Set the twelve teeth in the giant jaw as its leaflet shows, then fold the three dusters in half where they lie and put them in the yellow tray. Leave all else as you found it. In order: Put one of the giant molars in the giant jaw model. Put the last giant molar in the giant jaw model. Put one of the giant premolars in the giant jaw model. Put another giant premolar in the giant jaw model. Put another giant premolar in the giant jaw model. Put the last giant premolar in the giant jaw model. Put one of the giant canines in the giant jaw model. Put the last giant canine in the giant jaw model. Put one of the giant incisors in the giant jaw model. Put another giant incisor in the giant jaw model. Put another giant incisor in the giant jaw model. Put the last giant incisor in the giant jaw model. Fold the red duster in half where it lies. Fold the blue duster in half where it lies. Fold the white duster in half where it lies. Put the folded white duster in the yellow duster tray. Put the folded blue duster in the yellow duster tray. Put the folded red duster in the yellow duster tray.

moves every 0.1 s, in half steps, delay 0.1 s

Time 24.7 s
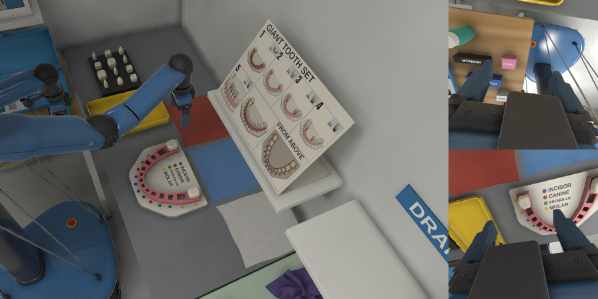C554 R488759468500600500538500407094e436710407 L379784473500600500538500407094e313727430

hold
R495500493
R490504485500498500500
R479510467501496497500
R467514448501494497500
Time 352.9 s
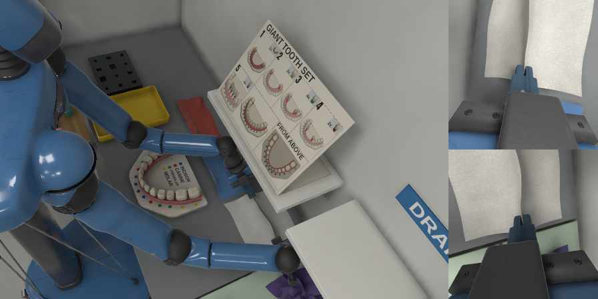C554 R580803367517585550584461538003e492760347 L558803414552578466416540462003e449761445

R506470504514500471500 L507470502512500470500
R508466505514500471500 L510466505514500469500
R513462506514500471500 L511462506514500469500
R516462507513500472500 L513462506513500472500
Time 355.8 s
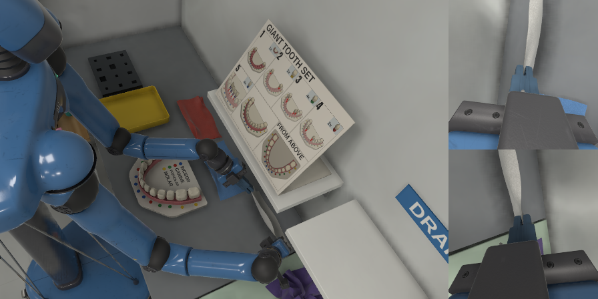C554 R576791366539569561569434531003e477769344 L555790413572564475431566470003e436770443

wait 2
R495502498499500503500 L495502498499500503500
R490506495498500505500 L490506495496500506500
R482512492495500510500 L482512492494500511500
R474518489493500516500 L475518490493500516500
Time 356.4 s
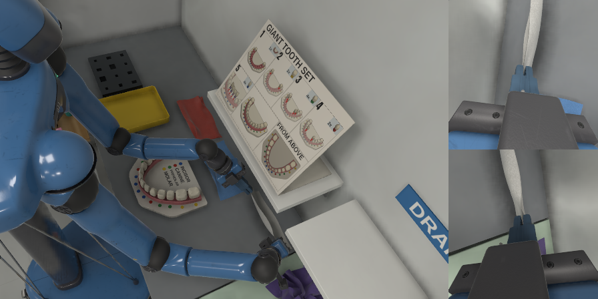C554 R575792365537571560571437532003e477769344 L553791412570566473429563468003e435770443

R472522487491500521500 L472522487492500518500
R472524487491500521500 L472524487491500521500
R472524487491500521500 L472526487492500523500
R472526487489500521500 L472526489492500523500
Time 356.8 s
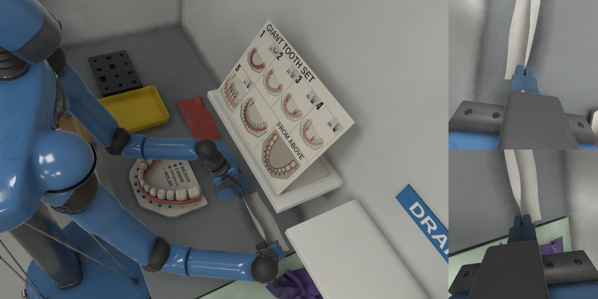C554 R569797362525580555579450536003e477769344 L547796409560573469421550464003e435770443

R474528489489500521500 L474528489491500521500
R475530490490500523500 L477530490489500521500
R477528490490500523500 L477530490490500523500
R479528489490500523500 L479528491490500525500
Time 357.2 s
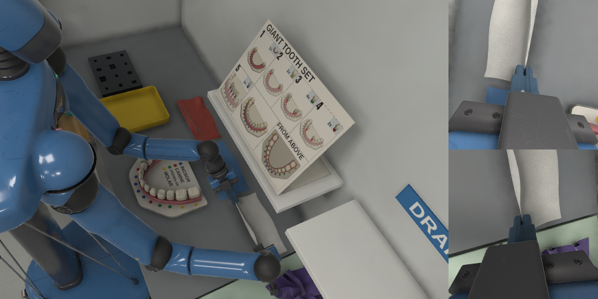C554 R563803360511587548586468539003e479769345 L541803407547580463414533461003e436770444

R479528491489500526500 L482526492489500526500
R483524494489500526500 L482524492488500524500
R488518496492500518500 L487518494490500519500
R492510497494500511500 L493510498494500513500
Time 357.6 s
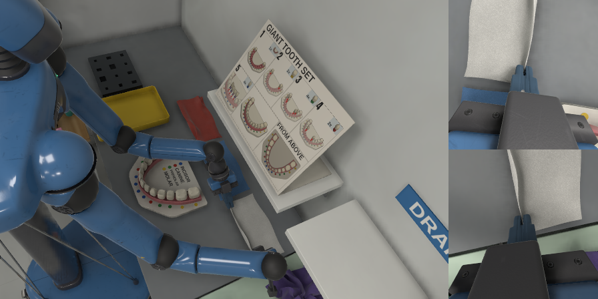C554 R559809358495591541590487541003e483766345 L537809405532584456410513459003e439768444

R495504498 L496504500
hold
hold
hold
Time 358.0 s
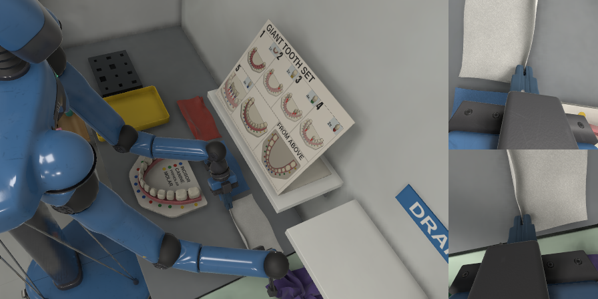C554 R558810358492592539591491541003e484765346 L537810405529584455409509459003e441767444

R500500500500500500531 L500500500500500500531
hold
hold
hold
hold
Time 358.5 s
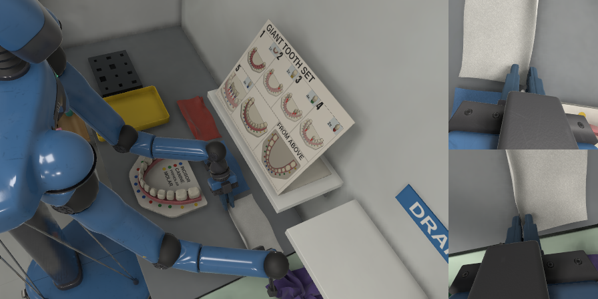C554 R558810358492592539591491541015e484765346 L537810405529584455409509459024e441767444

hold
hold
hold
R500498500501500502500
L500498500499500503500
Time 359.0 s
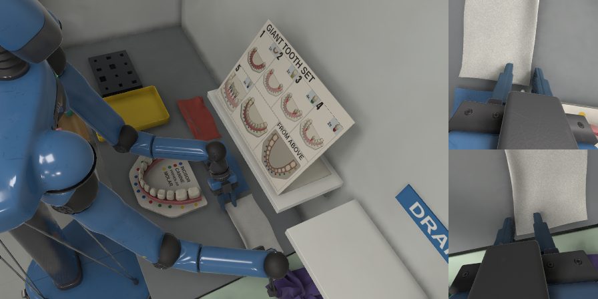C554 R558810358491592539591491541034e484765346 L537810405529584455409509459034e441767444

R500498500499500503500
L500498500
R500498500 L498498501
hold
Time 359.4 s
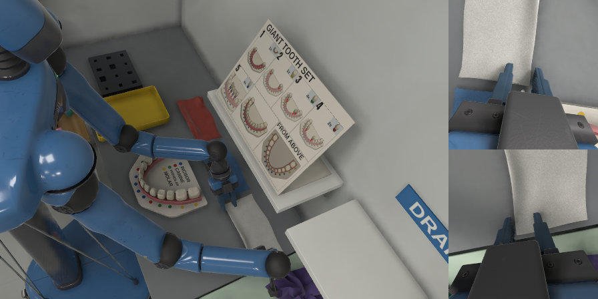C554 R558810358490592539591493541034e485765346 L537809405528585454409508459034e442766444

hold
hold
R495500498498500501492 L497500497506500504492
R490500497499500503500 L493502494512500508500
R490500497 L493502492514500509500
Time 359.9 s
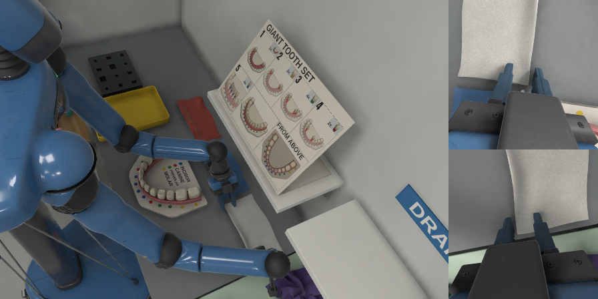C554 R558810357490592538591493541034e485765346 L536809404526586457409507459034e442766444

R492502497499500503500 L492504495517498511500
R495504498 L494504496514498509500
R497504499499500503500 L497506499509500507500
R497506499 L498506501506500504500
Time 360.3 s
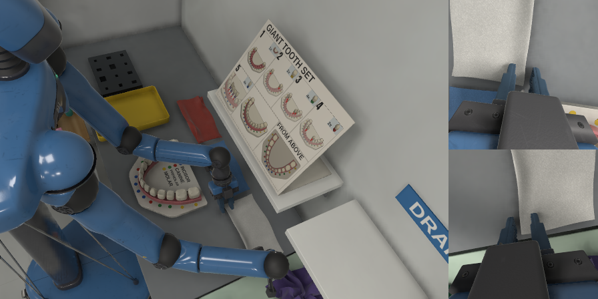C554 R556811357488592538591495541026e484765346 L535811403520592467409505459026e445764440

R500506500 L500506500503500503500
R500504500 L500506500
R500504500
hold
